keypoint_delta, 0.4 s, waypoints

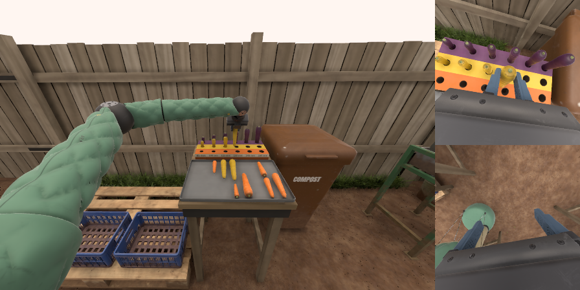R 666 205 140, 0 100 0, 98 0 -21, 110. L 105 314 811, 1 78 62, 100 0 -1, 28. Base. Head 12 27. Camera 499, 0 46 89, 100 0 0

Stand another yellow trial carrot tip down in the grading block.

R500500500500500499500500499 L518519504495465536504465536 B500500500 E497501
